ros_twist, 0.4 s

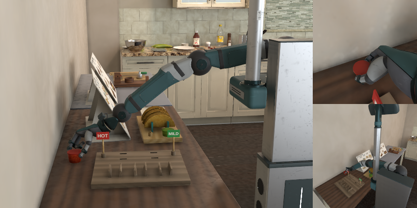R 52 825 34, -49 46 -74, 69 72 0, 31, tips 15 14 124, 15 77 125, 6 43 72. Base. Camera -1429 691 597, 96 -12 -25, -12 -99 -1

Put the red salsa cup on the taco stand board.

twist: {linear: {x: 0.001, y: 0.001, z: 0.010}, angular: {x: 0.00, y: 0.00, z: 0.00}}
gripper: {position: 0.016}
thumb: {thumb_x: -0.001, thumb_y: 0.007, thumb_z: 0.001}
index: {index_x: 0.000, index_y: -0.004, index_z: 0.000}
middle: {middle_x: 0.000, middle_y: 0.000, middle_z: -0.009}
cmd_vel: {linear: {x: 0.000, y: 0.000}, angular: {z: 0.000}}
